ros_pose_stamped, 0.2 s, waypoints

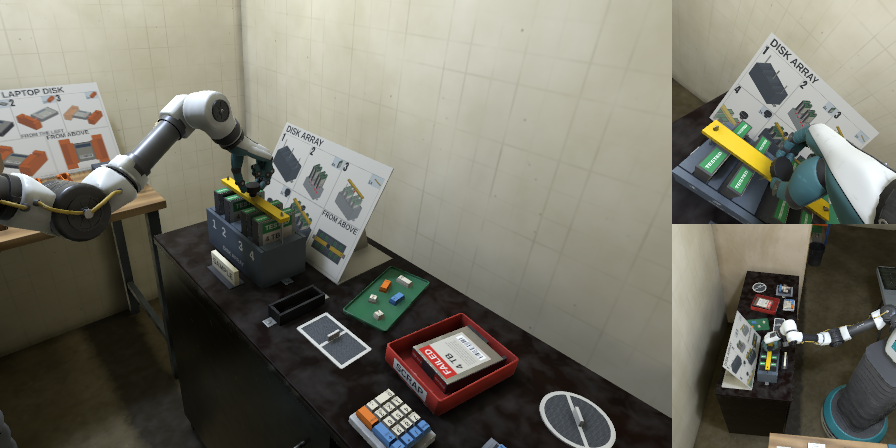R 644 -412 198, 0 1 -100, 89 -46 0, 27, tips 15 27 124, 24 68 125, 6 70 125, -10 41 63, -21 39 57. Base. Camera -211 -887 638, 84 25 -48, 32 -95 6
pose: {position: {x: 0.6443, y: -0.4115, z: 0.1980}, orientation: {x: -0.854, y: -0.521, z: -0.001, w: 0.003}}
gripper: {position: 0.0272}
thumb: {thumb_x: 0.0155, thumb_y: 0.0268, thumb_z: 0.1237}
index: {index_x: 0.0242, index_y: 0.0679, index_z: 0.1254}
middle: {middle_x: 0.0059, middle_y: 0.0700, middle_z: 0.1253}
ring: {ring_x: -0.0097, ring_y: 0.0405, ring_z: 0.0631}
little: {little_x: -0.0211, little_y: 0.0390, little_z: 0.0567}
base: {forward: 0.0000, left: 0.0000, turn_left: 0.000}

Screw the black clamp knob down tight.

pose: {position: {x: 0.6436, y: -0.4126, z: 0.1979}, orientation: {x: -0.955, y: -0.297, z: 0.002, w: 0.002}}
gripper: {position: 0.0127}
thumb: {thumb_x: 0.0165, thumb_y: 0.0437, thumb_z: 0.1187}
index: {index_x: 0.0223, index_y: 0.0574, index_z: 0.1224}
middle: {middle_x: 0.0059, middle_y: 0.0595, middle_z: 0.1213}
ring: {ring_x: -0.0097, ring_y: 0.0406, ring_z: 0.0610}
little: {little_x: -0.0201, little_y: 0.0400, little_z: 0.0547}
